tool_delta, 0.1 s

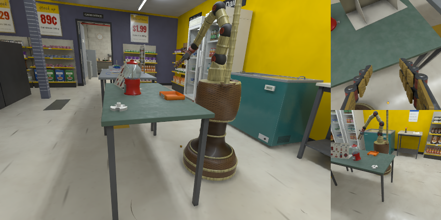R 124 75 1864, -64 76 0, 1 0 100, 60. Base. Camera 1050, 1 29 96, 100 -4 0

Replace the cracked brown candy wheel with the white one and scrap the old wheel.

R486500516500500500500 B500500500
